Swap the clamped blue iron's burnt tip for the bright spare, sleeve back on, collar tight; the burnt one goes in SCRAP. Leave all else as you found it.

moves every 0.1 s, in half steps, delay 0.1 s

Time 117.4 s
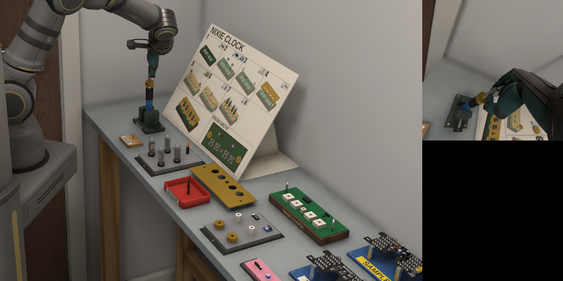C527 R469677681493600503491496599000t515529590i516546592m506537556e426599605

hold
hold
Rt501502500i500498500
Rt501497505i499507508m499498508
Rt500481514i499523514m498504529
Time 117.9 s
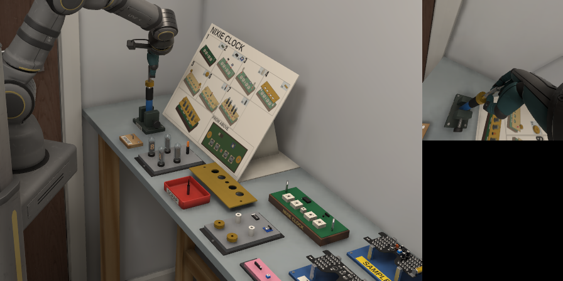C527 R469677681493600503491497599000t515529591i515546592m506537556e426599605

Rt498470514i501537512m497529546
Rt499467508i504535505m498548541
Rm499546523
Rt499487498i504509498m502531505
Ri503503499m503515499
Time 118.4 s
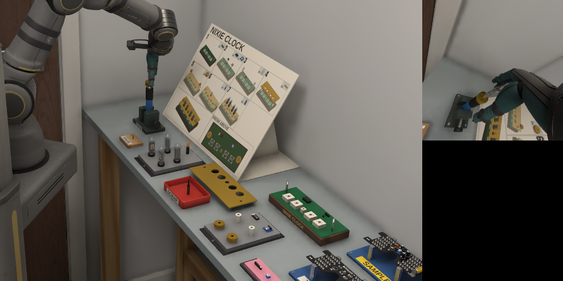C527 R469677681493600503491497599076t514495605i518587605m503579606e426599605

Rt499496499
hold
R499502502501496498500t500508501i500496501m501496500
R499506502500486497500t500514501i500491500m500490500
R497510500499472494500t500515501i500490500m500488500
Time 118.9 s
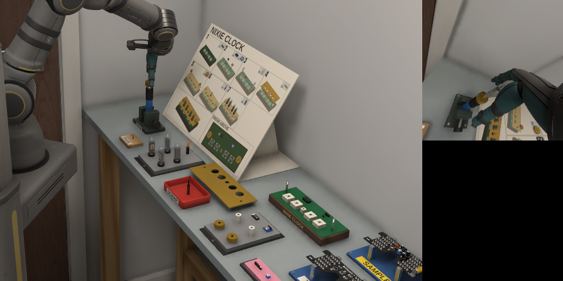C527 R469677681494600503489496599079t513494604i520584606m506587605e426599605

R496514499498462493500t500512500i500493499m500488500
R496514499499458492500t500511500i500492499m500488500e530516502
R494514498498460493500t500513500i500489500m500488500e530518502
R497512498498456493500t500511500i500488500m500488500
R498508499498440496500t500504500i500489500m500493500
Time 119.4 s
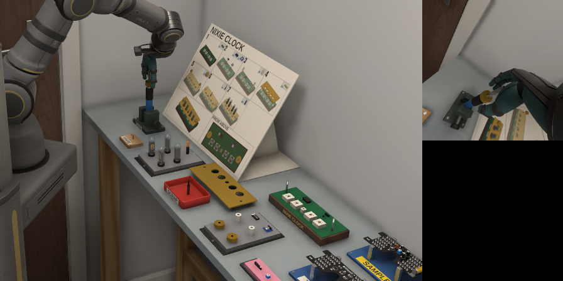C527 R468680681498600501464499593043t513513605i520569605m505568605e431602605

R500504500500422497500t500503500i500495500m500495500
R500502500500406500500t500500499i500499500m500499500
R500500500500398500500t500505499i500498499m500497499
R499500502500394500500t500501500i500498500m500498500
R502500501500392500500t500503500
